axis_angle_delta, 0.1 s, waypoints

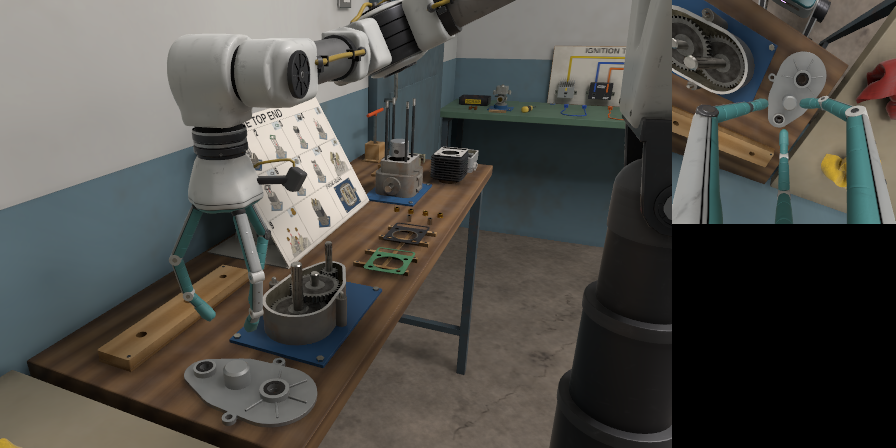R 468 116 106, 0 0 -100, 11 99 0, 56, tips 0 -34 199, 30 17 199, -30 17 199. Base. Camera 151 615 451, 32 -87 -37, -94 -34 -1

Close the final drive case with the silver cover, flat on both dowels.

position: 0.2 1.5 -3.3; rotation: 0.92 -0.28 -0.27 0.6; gripper: 5.6; thumb: 0.0 0.0 0.0; index: 0.0 0.0 0.0; middle: 0.0 0.0 0.0
base: 0.0 0.0 0.0
